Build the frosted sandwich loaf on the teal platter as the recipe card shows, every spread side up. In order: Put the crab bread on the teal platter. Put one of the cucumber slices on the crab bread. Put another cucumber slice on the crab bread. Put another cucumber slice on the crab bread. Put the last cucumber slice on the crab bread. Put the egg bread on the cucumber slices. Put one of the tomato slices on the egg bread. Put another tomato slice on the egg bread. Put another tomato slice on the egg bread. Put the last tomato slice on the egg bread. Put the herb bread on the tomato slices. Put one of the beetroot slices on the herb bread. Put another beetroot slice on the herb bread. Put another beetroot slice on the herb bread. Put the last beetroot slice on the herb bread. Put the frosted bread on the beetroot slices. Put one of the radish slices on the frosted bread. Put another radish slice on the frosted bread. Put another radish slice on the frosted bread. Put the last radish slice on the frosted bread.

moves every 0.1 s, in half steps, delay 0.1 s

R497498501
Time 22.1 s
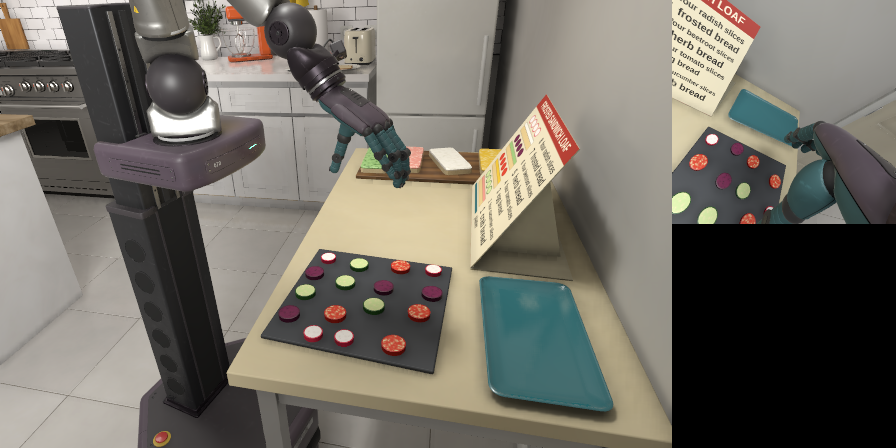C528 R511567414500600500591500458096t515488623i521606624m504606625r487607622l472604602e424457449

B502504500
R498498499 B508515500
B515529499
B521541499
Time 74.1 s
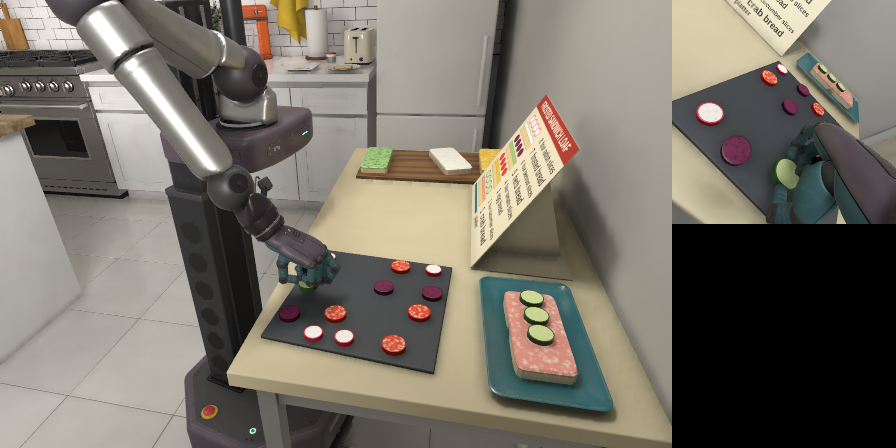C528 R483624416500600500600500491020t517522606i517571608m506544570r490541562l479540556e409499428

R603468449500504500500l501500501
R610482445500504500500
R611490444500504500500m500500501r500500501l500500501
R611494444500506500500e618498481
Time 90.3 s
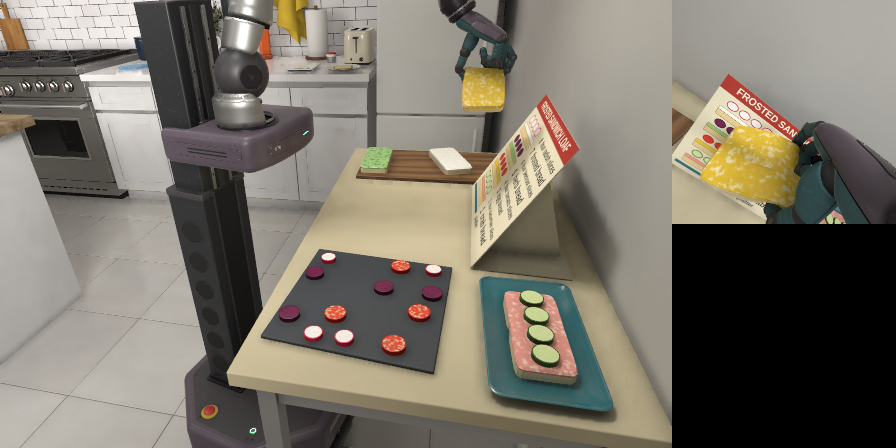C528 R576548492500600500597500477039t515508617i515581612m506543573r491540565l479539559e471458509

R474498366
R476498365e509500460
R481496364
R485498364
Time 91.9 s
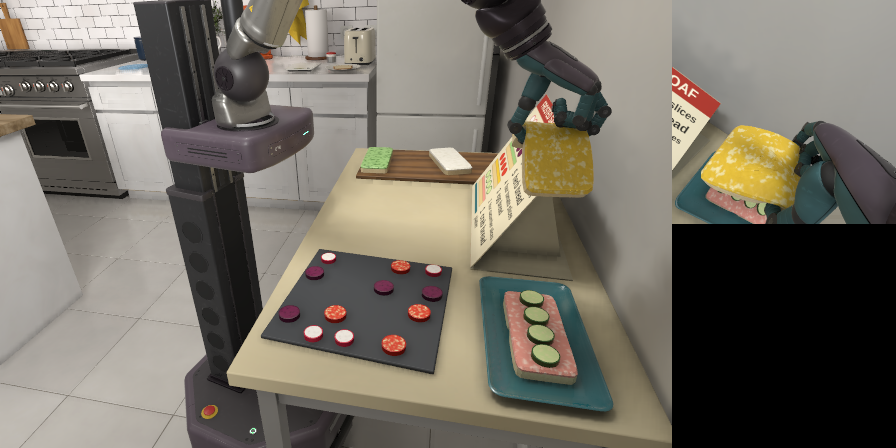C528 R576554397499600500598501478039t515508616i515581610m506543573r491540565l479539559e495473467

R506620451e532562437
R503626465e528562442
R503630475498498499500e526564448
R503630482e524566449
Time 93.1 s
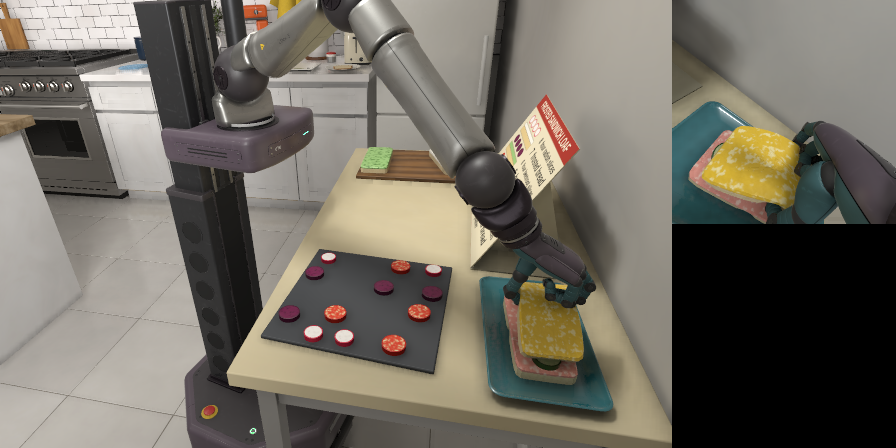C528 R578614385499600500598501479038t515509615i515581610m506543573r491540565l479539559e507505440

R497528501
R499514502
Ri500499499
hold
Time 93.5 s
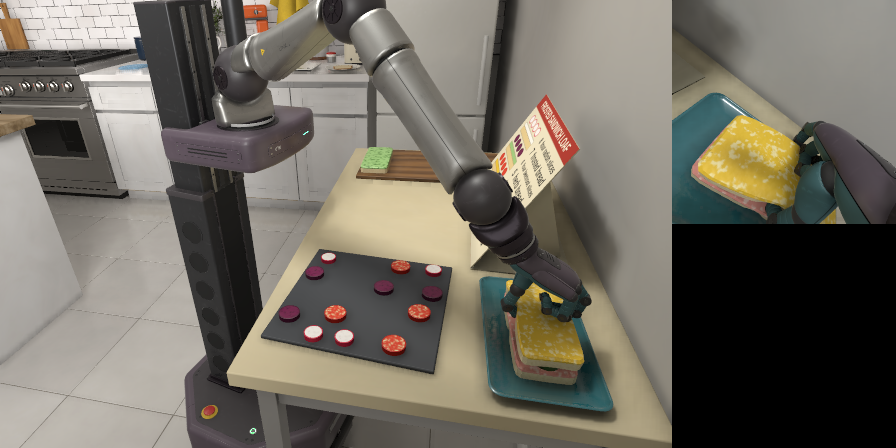C528 R578619385500600500598500479038t515509615i515580610m506543573r491540565l479539559e507510438

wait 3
Ri500498499
R499498502
hold
hold
R499500502t501500501i500500502
Rt501493507i499509512m500500501
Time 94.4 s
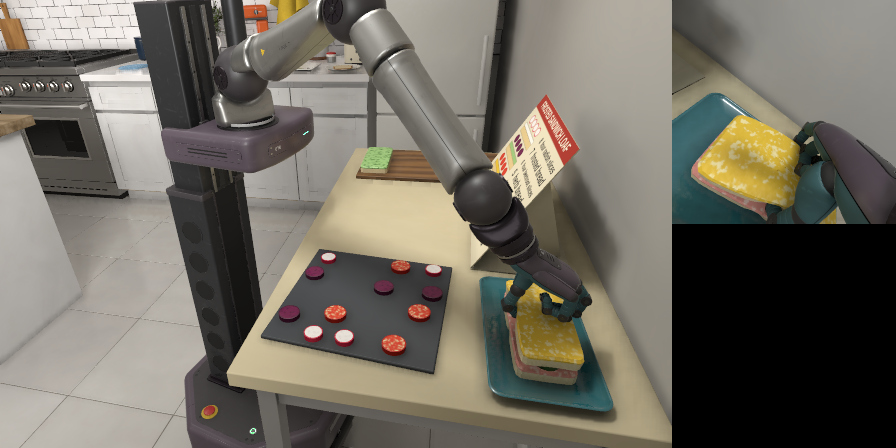C528 R578620385500600500598500479038t515509615i515580609m506543573r491540565l479539559e507510438

R497500501t499485509i499519515l500500501
R497500501t501484506i501519510m500500501r500500501
Rt502490502i501511503
Rt500496499
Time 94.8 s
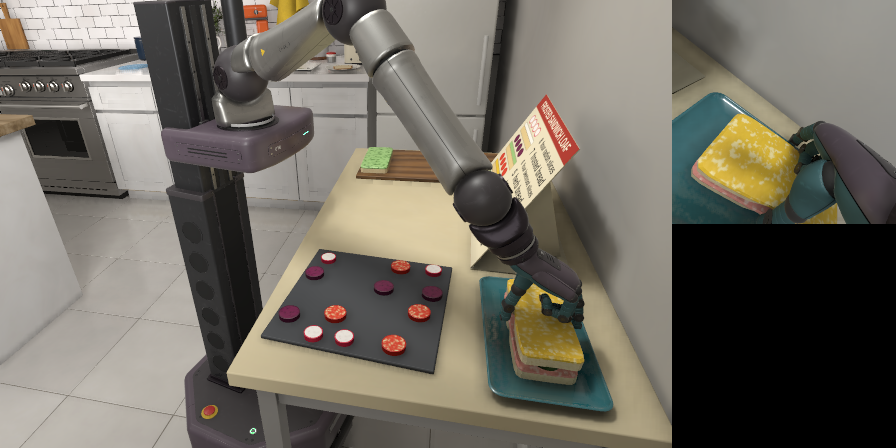C528 R578620385500600500598500479065t516493624i515601625m506543574r491540566l479539559e507510438

Rt499499500
R497496501
R497488501
R497478501
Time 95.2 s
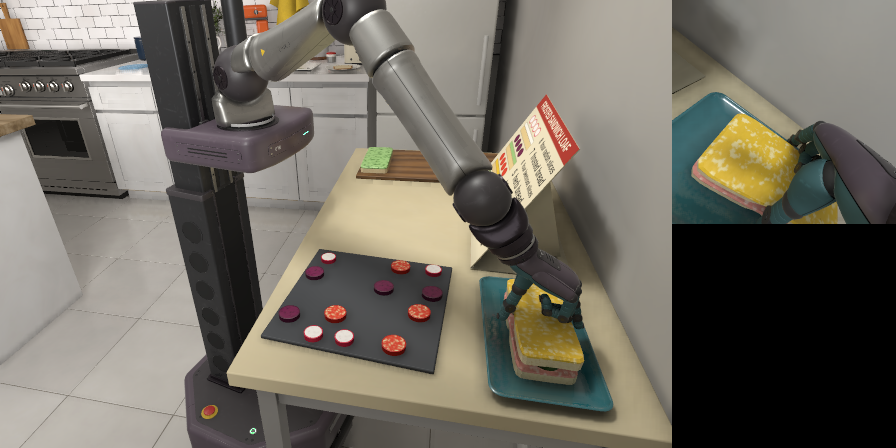C528 R578620385500600500598500479067t515491624i515603625m506543574r491540566l479539560e507510438

R499460502
R499450502
R499458502
hold
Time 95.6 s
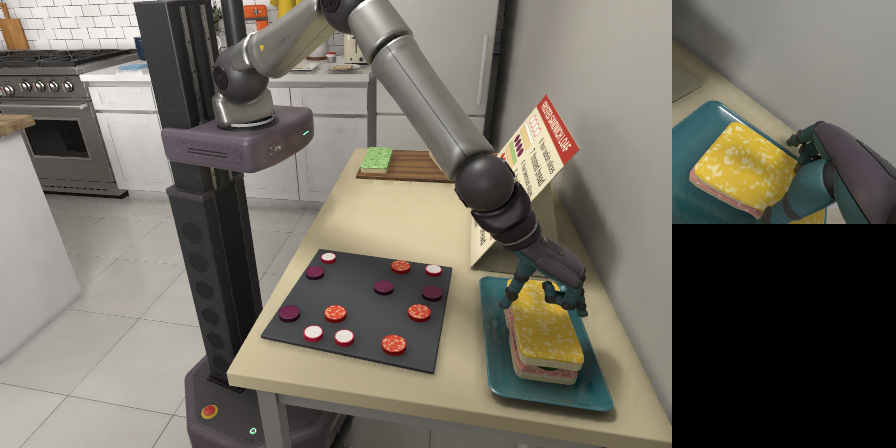C528 R578613385500600500598500479068t515491624i515603625m506543574r491540566l479539560e506506440

hold
hold
R473492509t500507501i500494501
R446484518500498500500t500513501i500488501
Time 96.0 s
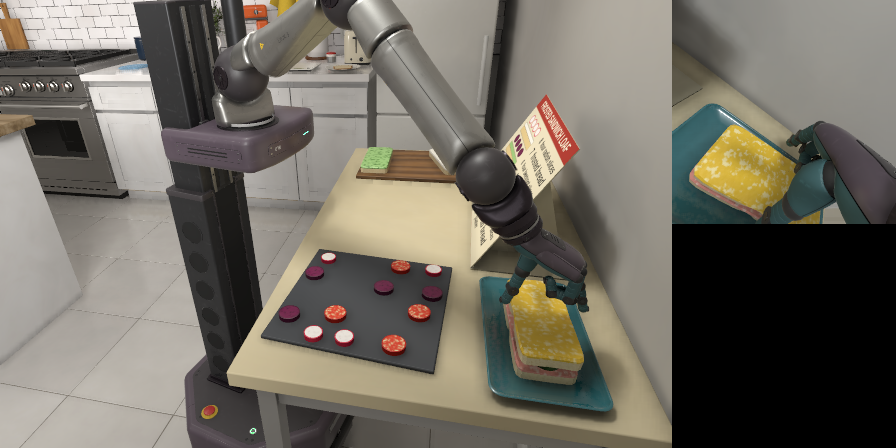C528 R578612385499600500598500479067t515491624i515602625m506543574r491540566l479539560e506504441

R413484527500494500500i500488498e446440490
R392490536500492500500i500490493e431438485
R380498540500490500500t500502497i501488483e420444479
R377504541500490500500t500506491i501491484e416454475
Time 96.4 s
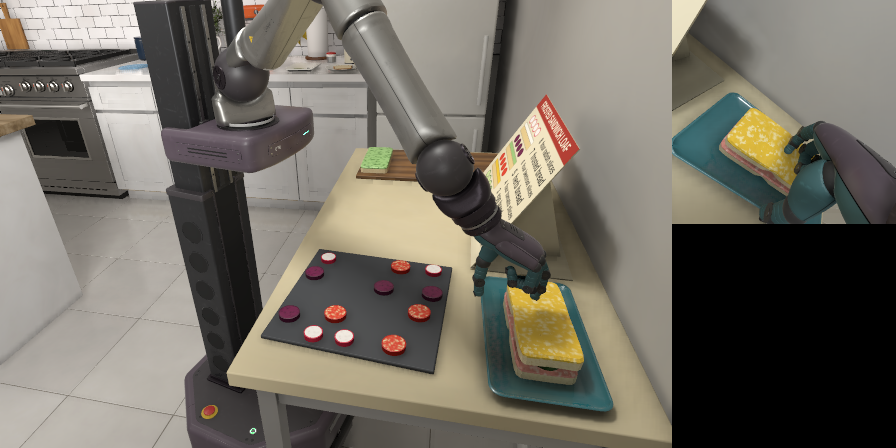C528 R562610390500600499598500482046t516504625i515585621m506543574r491540566l479539560e497495439

R383520539502488501500t500510483i500498492e418472467
R392536536502490501500t500511490i499500501e426492459
R410548530502492501500t500511500i501491497m500500498r499500498l500500498e437508457
R426550526500494500500t500500498i500499498m500500501r499500500l500499500e447518459
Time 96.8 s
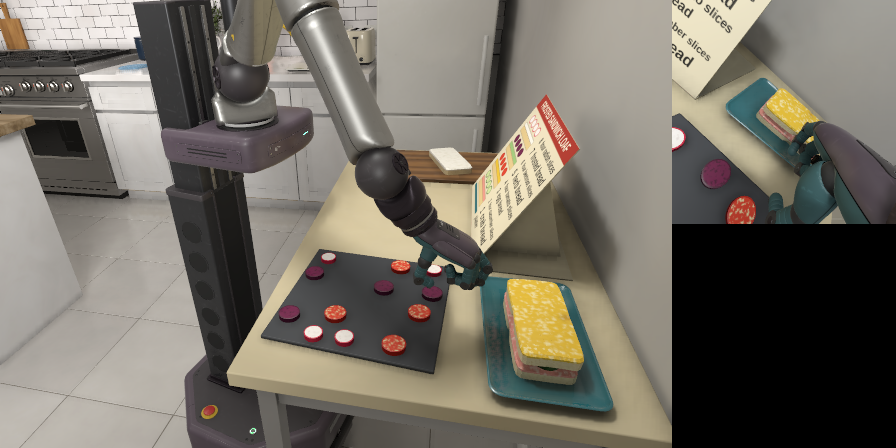C528 R544613396500600500599500488032t516514611i516580610m506543574r491540566l479539560e482489433

R449546517500494500500t499501498i500498500m501500500l501500500e462524464
R468536511t500497493i500505500m500500501r500500501l500500501
R485522507
Ri500502499
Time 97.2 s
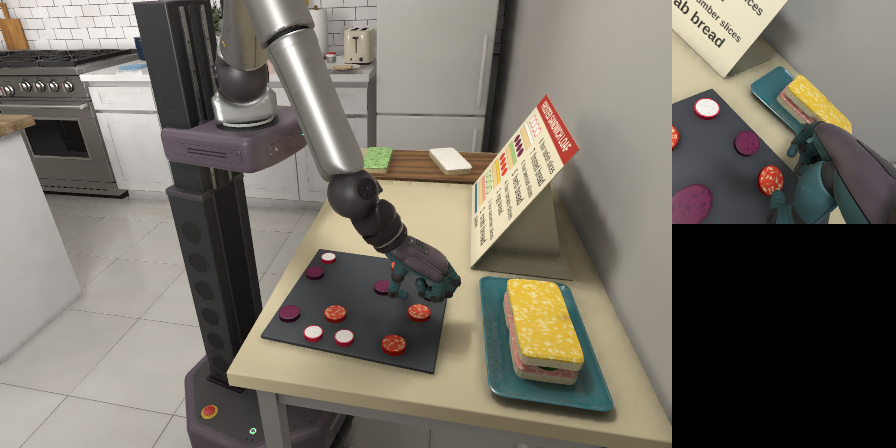C528 R533621400500600500600500492028t516517610i516576609m507543574r490540566l479539559e473492426

R497502503
hold
hold
R499520502
R497540503
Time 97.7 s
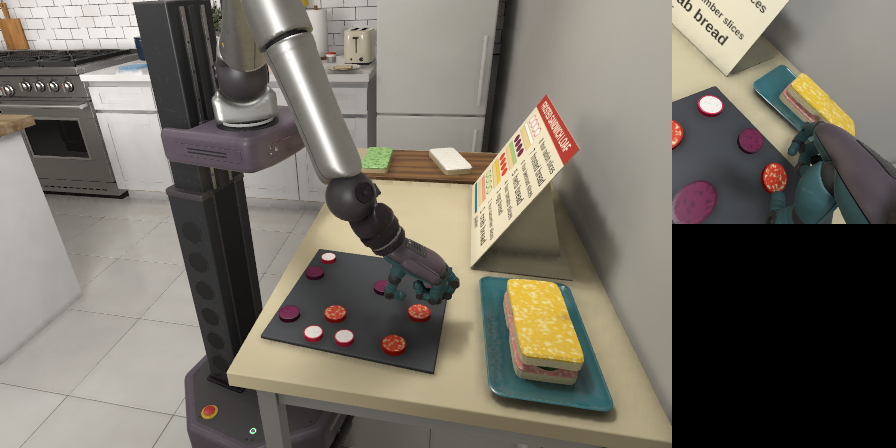C528 R533623400500600500600500492030t516516607i516578607m506543574r490540566l478539560e473493425

R497544503
R497532503
R499516502
hold
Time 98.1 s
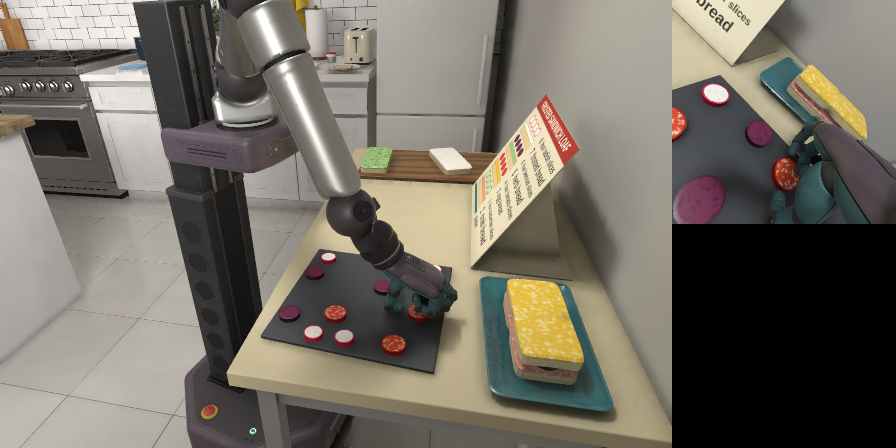C528 R532630400500600500600500492030t516516607i516578607m506543574r490540566l478539560e471499421

hold
hold
Rt500505499i500495500
hold
Ri500495500
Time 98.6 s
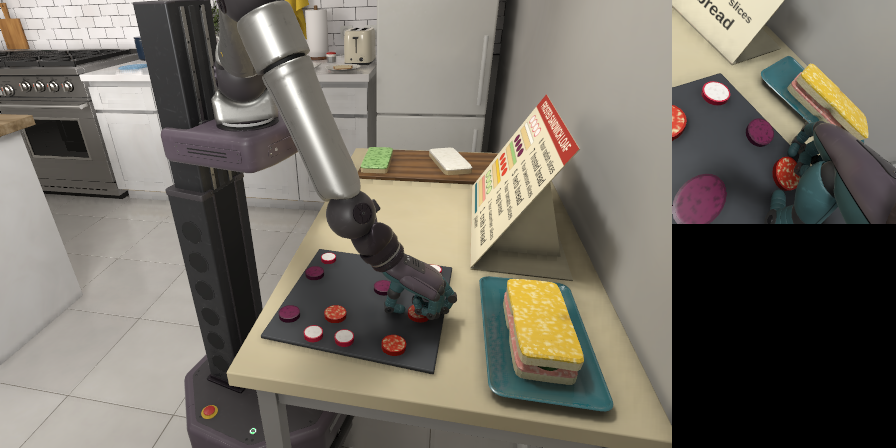C528 R532630400500600500600500492029t516517607i516577607m506543574r490540566l478539560e471500421

Rt500501500i500499500
Rt500501500i500499500m500500498r500500498l501500498
Rt500499500i500499500m500501500r501500500l501500500
Rt501500500i500498500m500500499r500500499l501500499
Ri500498500m500500498r500501498l500501498
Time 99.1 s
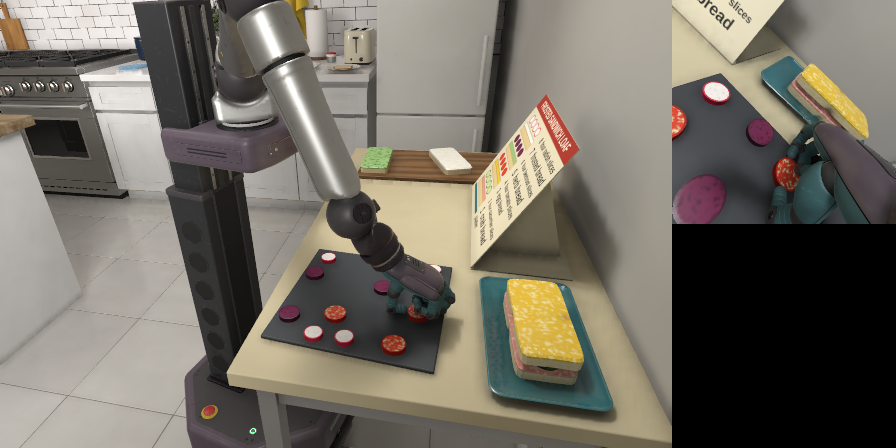C528 R532630400500600500600500492023t516520606i517572608m506544573r490540565l479539559e471500421

Rt500501500m500500497
Rt500502500i501497500m500500497r500501498
Rr500500498l500500499
hold
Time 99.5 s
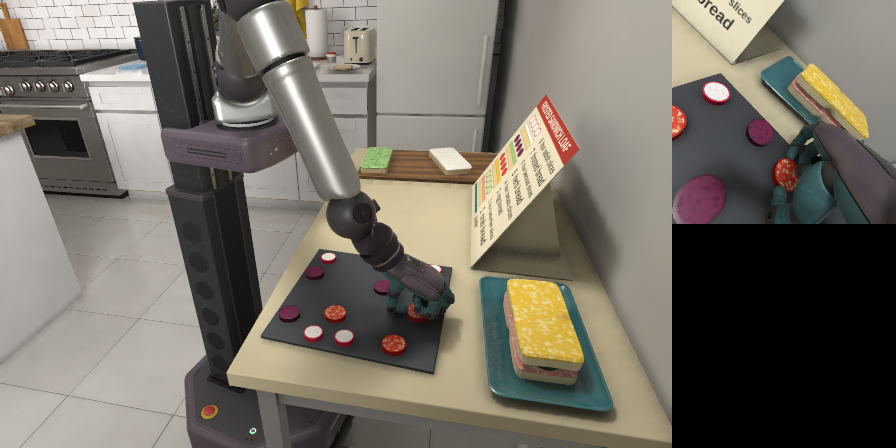C528 R532630400500600500600500492021t517521606i517570608m506544570r490541563l479540557e471500421

Ri500498499
hold
R499486502m500500501r500500501
R502462501i500499500l501500501
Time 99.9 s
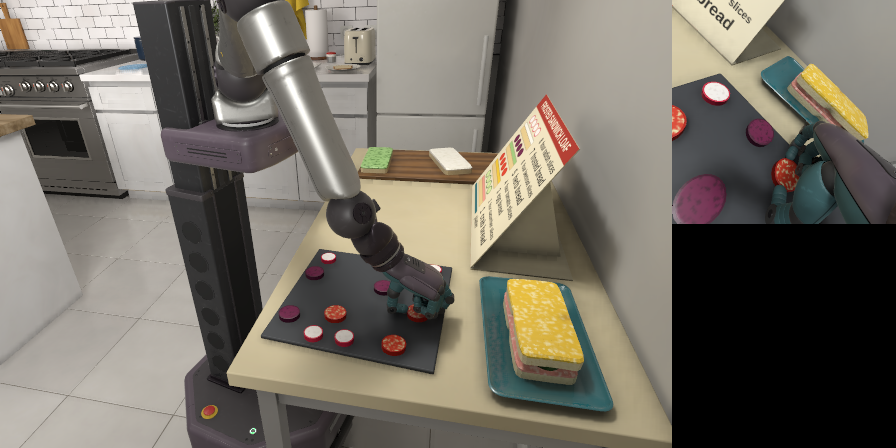C528 R532630400500600500600500492020t517522606i517570607m506544570r490541562l478540556e471500421

R519434501500502500500m500500502r500500502
R544412502500504500500
R573408506500506500500l500499501
R596416506500508500500m500500501r500500501
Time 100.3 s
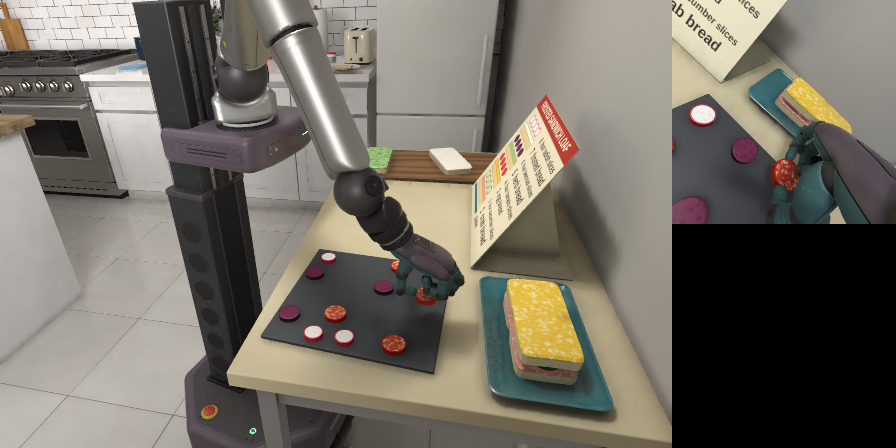C528 R537618400500600500600500490020t517522606i517570608m506544572r490541564l479540557e474492427

R611438506500510500500e585478570
R624462506500510500500l500500501
R630484506500510500500
R630502506500510500500
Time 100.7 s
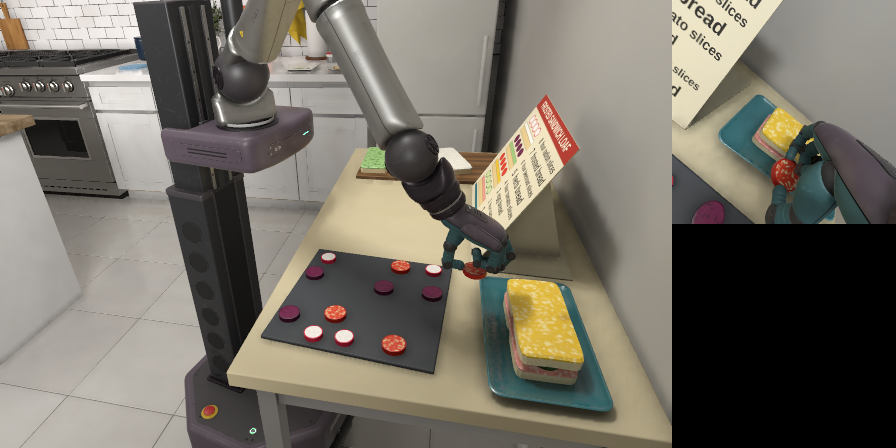C528 R558608401500600500599500485020t517522606i517570608m506544572r490541564l479539558e489487439

R617516506498508499500
R595532504498506499500
R563540502m500500501
R530544501
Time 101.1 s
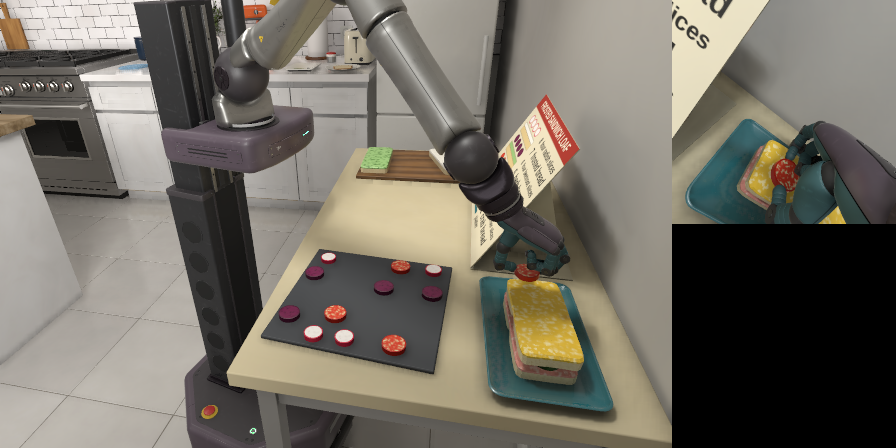C528 R577611402499600500598501481020t517522606i517570608m506544572r490541564l479539559e504496446

R508532501
R498518499
hold
hold
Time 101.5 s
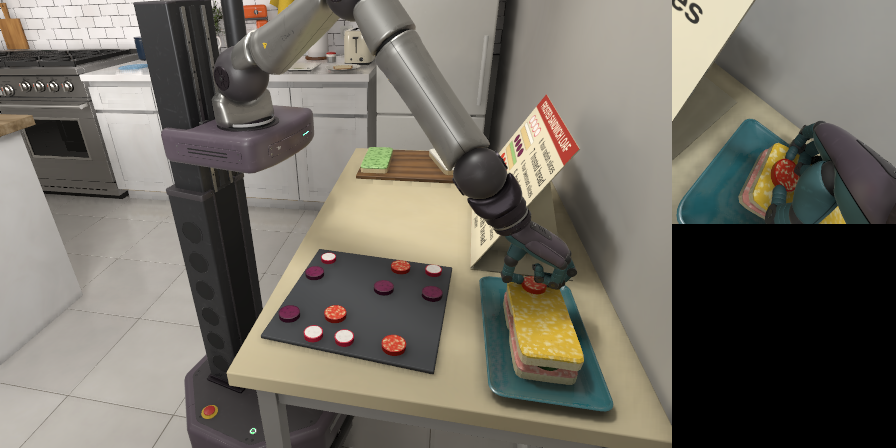C528 R581618402499600500598501480020t517522606i517570608m506544573r490541564l479539559e508502444

hold
R497500501r500500501
Rt500499500i500501500
Rt499496501i499505500m500500501l500500501
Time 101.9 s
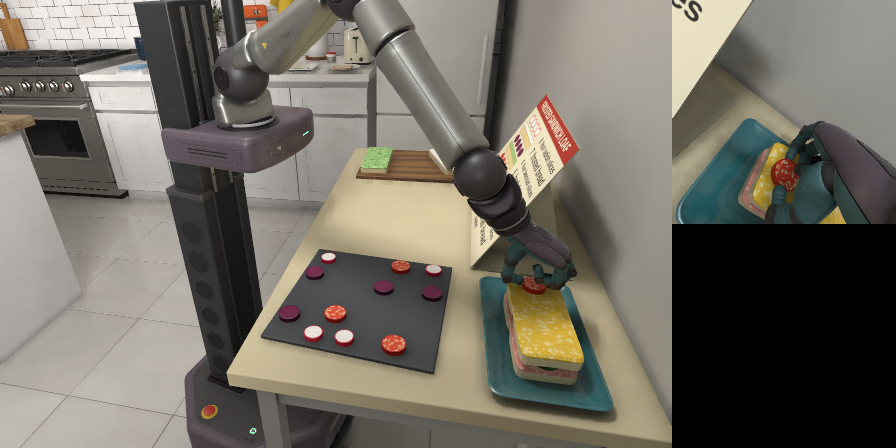C528 R581618402499600500598501480020t517522606i517570608m506544573r490541565l479539559e507502444

R499500502t499494501i499508500r500500501
hold
hold
hold
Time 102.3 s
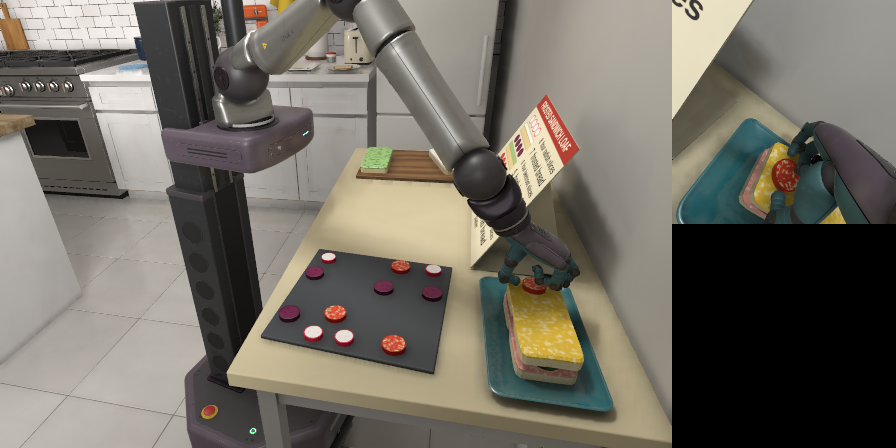C528 R581618402499600500598501480029t516516607i516577608m506544574r490541566l478539559e507502444

R488476498
R473456492e486466510
R441450480500502500500e465452497
R411464471e446454480
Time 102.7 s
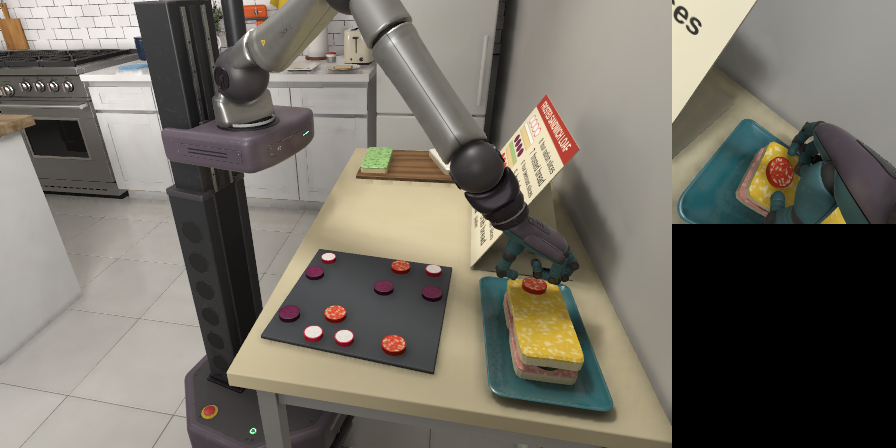C528 R579615401500600500598500480030t516515607i516578608m506544574r490541566l478539559e506499445

R390480463e431462463
R383492460501502498500e426470459
R382498462500504500500e426476459
R382504462500504500500e427482462
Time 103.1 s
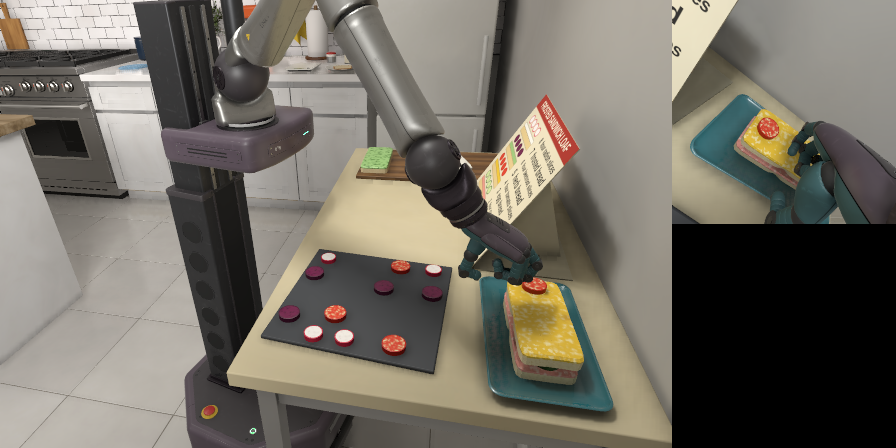C528 R559610394500600500598500478030t516515607i516578608m506544574r490541566l478539559e494491440

R384512463
R384522461502504501500
R390530463
R395536467
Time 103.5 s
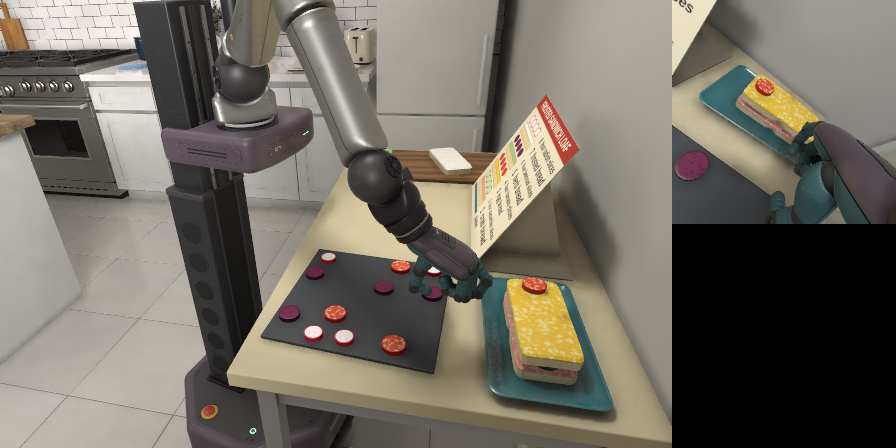C528 R538613387500600500597500476030t516515607i516578608m506544574r490541566l478539560e481489432

R410536472500502500500
R425536478
R446532484
R466528489
